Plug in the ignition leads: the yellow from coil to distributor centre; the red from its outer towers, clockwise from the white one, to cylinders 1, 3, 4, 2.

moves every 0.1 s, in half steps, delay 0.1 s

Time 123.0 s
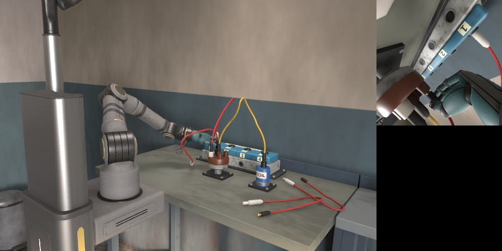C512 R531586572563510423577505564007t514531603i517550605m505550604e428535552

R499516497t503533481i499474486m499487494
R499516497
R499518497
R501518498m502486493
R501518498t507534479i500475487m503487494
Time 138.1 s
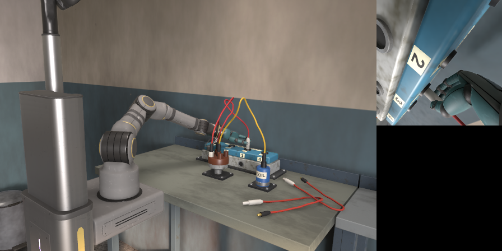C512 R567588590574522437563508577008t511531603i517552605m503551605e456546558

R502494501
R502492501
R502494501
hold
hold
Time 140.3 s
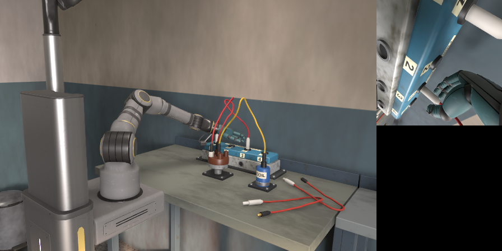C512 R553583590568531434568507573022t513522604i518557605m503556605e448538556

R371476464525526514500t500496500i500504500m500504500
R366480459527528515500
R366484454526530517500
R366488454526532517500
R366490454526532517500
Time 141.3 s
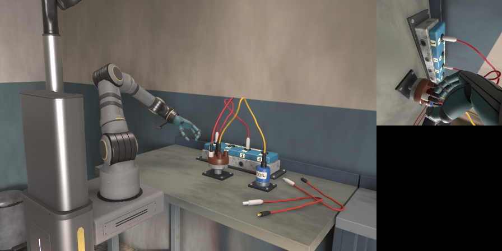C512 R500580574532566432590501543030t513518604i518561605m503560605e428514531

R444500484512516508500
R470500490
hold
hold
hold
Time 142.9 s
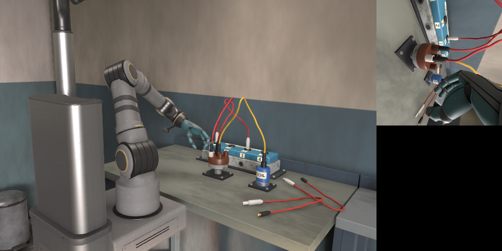C512 R516580539524571434593502536030t513518604i518561605m503560605e451512493

B484439499
B486443499
B487449499
B489457500
B491467500
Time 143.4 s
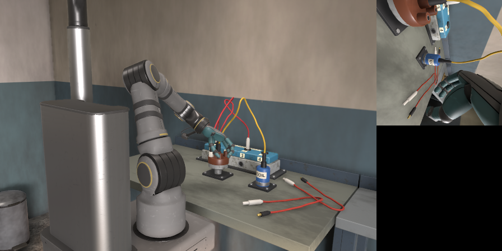C512 R534580513524571434593502536030t513518604i518561605m503560605e468512469

B494477500
B497488500
hold
hold
hold
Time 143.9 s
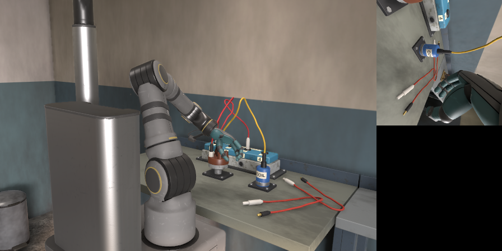C512 R537581508524571434593502536030t513518604i518561605m503560605e472512463

hold
R505500497
R522502497506500502500
R544504495511498506500
R571508494518498510500
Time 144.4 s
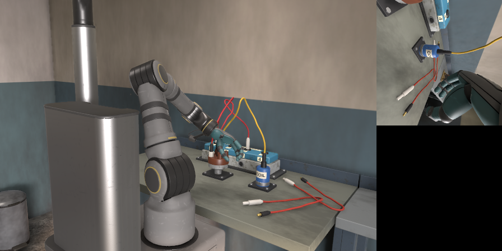C512 R540581508524573435593502536030t513518604i518561605m503560605e473512463

R595512493523498512500
R616516493529498514500
R628516495533498515500
R635518500537498516500
R635518504539500515500
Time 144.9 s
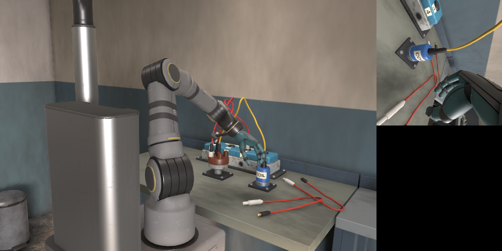C512 R562585508516586451592505538030t513518604i518561605m503560605e483511465

R633518512543500516500
R629518519543502516500
R622518527545504517500
R613520535545504517500
R600520543546506515500
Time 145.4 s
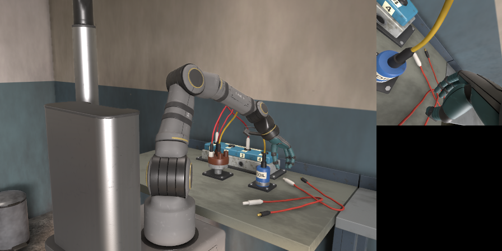C512 R590589514502598481593505537030t513518604i518561605m503560605e501516470

R588522552546508515500
R574524564545510517500
R560528574543510516500
R539536580539512515500
R522542581536512512500
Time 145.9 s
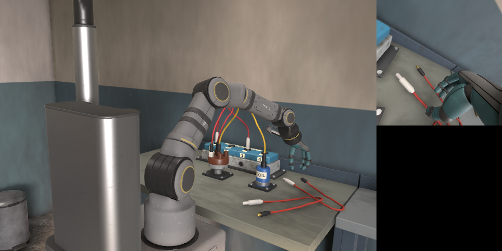C512 R602595529491599511595505532030t513518604i518561605m503560605e518525472

R507546568529510509500
R500542551519506506500
R497530528
hold
hold
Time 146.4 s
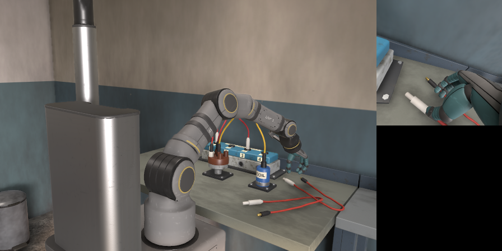C512 R603602537488597522596505529030t513518604i518561605m503560605e522531475

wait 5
R500498500
hold
hold
R499506502498502499500
R498514506496502499500
R497526510490502497500
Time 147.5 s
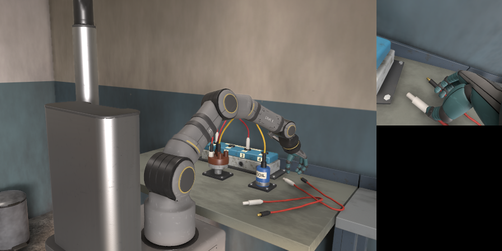C512 R602602538488597521596505528030t513518604i518561605m503560605e522532476

R496534511489502496500
R495538509487502496500
R496540505487504496500
R497534501
R499526502t500502500i500498500m500498500
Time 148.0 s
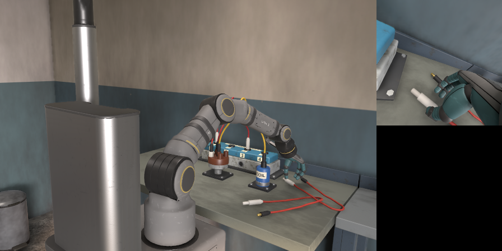C512 R602610539491599513596505526030t513518604i518561605m503560605e520537481

R500520500t500504500i500496500m500496500
R500516500i500496500
Rt500504500i500496500m500496500
Rt500503500i500496500
Rt500501500i500499500m501500500
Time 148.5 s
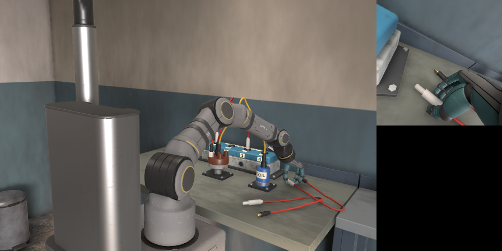C512 R601613540492599512597505525021t513523604i518556605m503555605e520538482

Rt500505499i499496499m500499500
Rt501511497i499493498m500497499
Rt501516495i499490497m500495498
Rm500495499
Ri500491497m500495499
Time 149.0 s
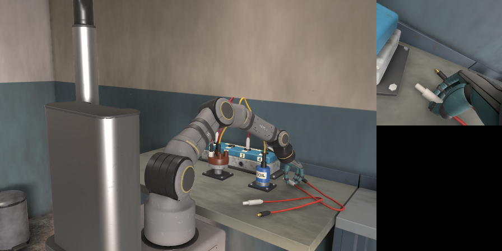C512 R601614539492599512597505525011t513529603i517552604m503553604e520538482

hold
Ri500491497
Rt501511497i500491497m501496499
hold
hold
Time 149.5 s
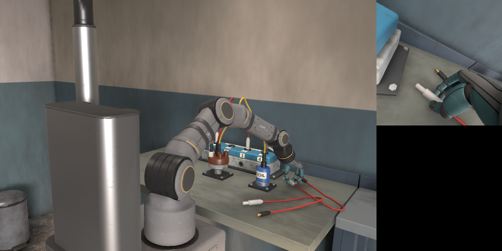C512 R601614539492599512597505525008t513530603i518550604m504551604e520538482

Rt501512496i499491497m500495498
R503490499499498502500
R505470497500496500500
R514450496500488500500
R523436493502478501500t502513495i500491497m500496499
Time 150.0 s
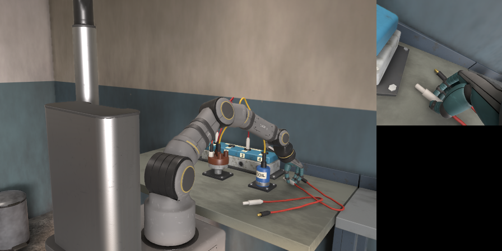C512 R602610539491599512596505528008t513530603i517549604m504550604e521537481

R527436488502466501500
R526446483502458501500
R518456478502454501500
R508468475501454503500
R497478472503452503500
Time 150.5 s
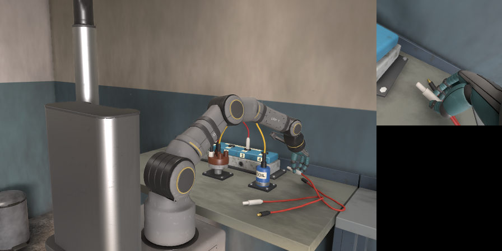C512 R606600536488599510586505550007t514530603i518550604m503550604e529534472

R487484468503452503500
R478490465502452501500
R472492464502452501500
R464496461502452501500
R459498457501452503500
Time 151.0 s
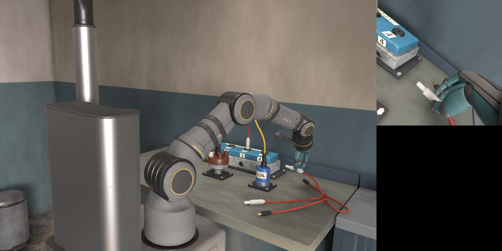C512 R602597530484598507564505577007t514530603i518550604m503550604e533530462

R452500455501452503500
R448500452501452503500
R443502448501450503500t500513496i499490497m500496499
R438506444499450502500
R433506440499452502500
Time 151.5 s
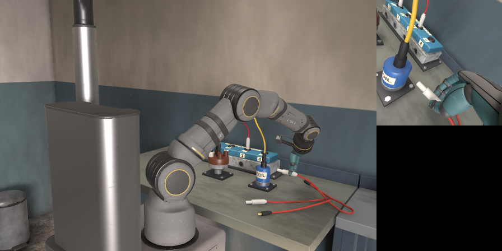C512 R592598520482598501534505594007t514530603i517549605m503550605e532524452

R428508437499452502500t500515495i500490496m500495498e480470466
R421510426499452502500e473466466
R413514417499452502500
R408518409500454500500
R406524406500458500500t501516494
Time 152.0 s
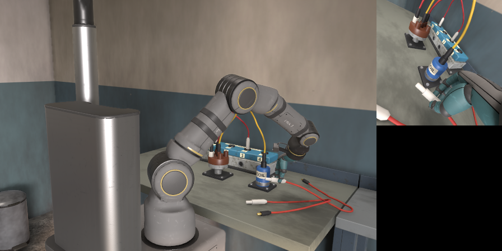C512 R576600505482598495500505600007t513529604i518548604m503549604e527517444

R413530411500464500500
R426534423497470501500
R445528444497480501500
R468518469
hold
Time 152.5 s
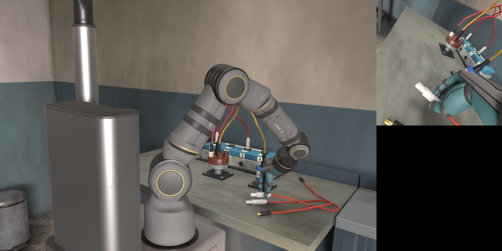C512 R560606489484598491478505597007t513529604i518548604m503549604e520512439

R497502495500498500500
R501500498
hold
hold
R496514494499498502500
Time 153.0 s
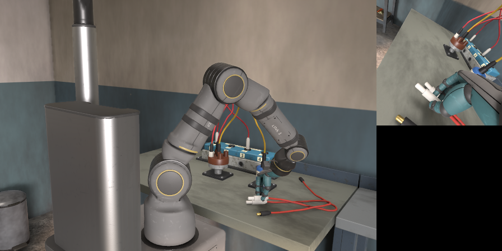C512 R560606488484598491477505597007t513529604i518548604m503549604e520512439

R492528487
R490536486500498500500
R493534489
R496524494
R499516497t501513496i499493498m501497499
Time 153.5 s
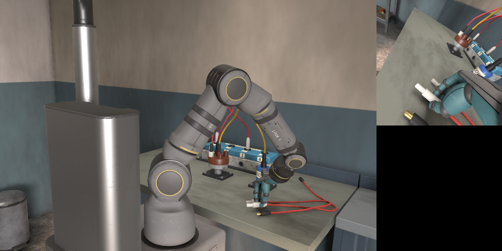C512 R558612485484598491476505597007t513529604i518548604m503549604e523514439

Rt500504499i500498500m500499500
Rt500499500i500501500m500501500
Rt500499500
Rt500499500i500502500m500502500
Rt500499500i500502500m500503500
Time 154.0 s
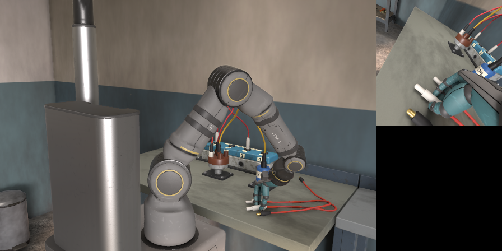C512 R558613485484598491476505597011t513526605i518550605m503550605e523514439

hold
Rt500499499
hold
hold
hold
